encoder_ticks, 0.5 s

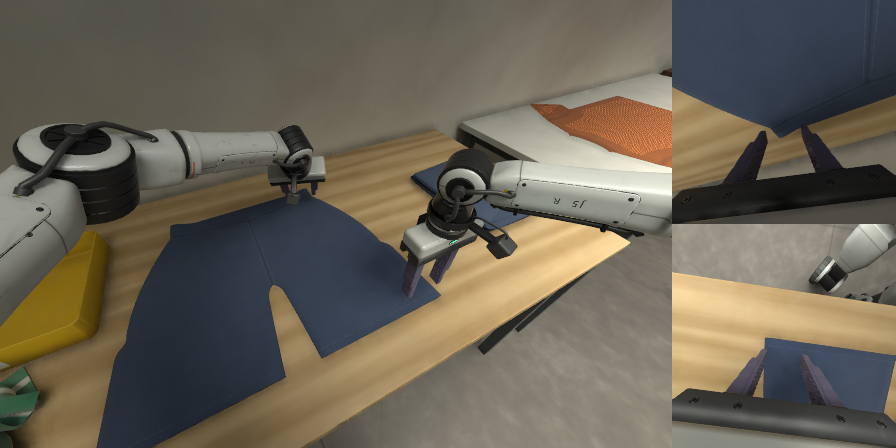R joints 90 33 -100 98 -92 80 -147, 464 -139 849, 0 0 -100, -53 85 0, 61. L joints 90 13 -113 52 -108 54 -114, 736 168 853, 54 13 -83, -24 97 0, 62. Torso joints 341. Base. Head 6 45. Camera 151 8 1313, 71 7 -70, 10 -100 0
3067,2429,912,3161,1004,2962,372,61,3068,2193,765,2641,817,2659,753,62,341,0,0,2048,2112,2557

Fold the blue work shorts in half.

3062,2429,909,3160,998,2956,372,61,3068,2193,765,2641,816,2658,753,62,341,0,0,2048,2112,2558
